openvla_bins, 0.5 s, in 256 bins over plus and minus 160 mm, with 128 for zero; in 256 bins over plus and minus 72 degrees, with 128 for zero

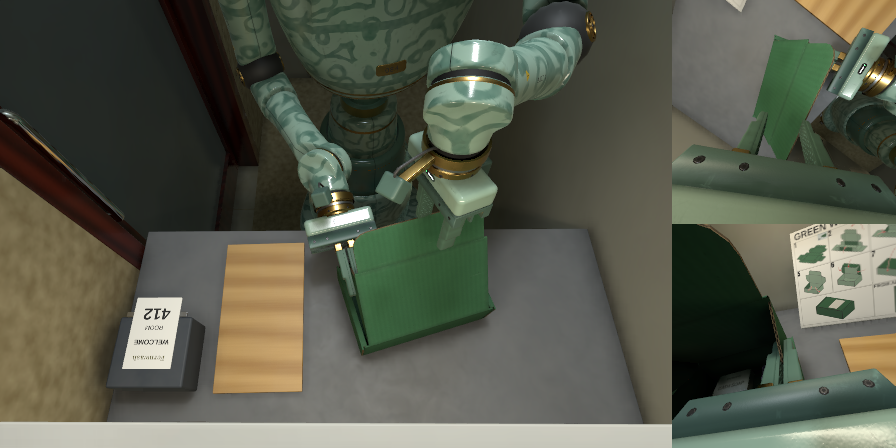R 31 100 654, 24 93 -26, -97 24 -5, 2. L 131 0 545, 4 59 81, -38 -74 56, 45. Base. Camera 1597, -2 -44 -90

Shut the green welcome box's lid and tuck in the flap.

129 128 128 127 128 128 0 119 144 158 132 134 133 119 128 128 128
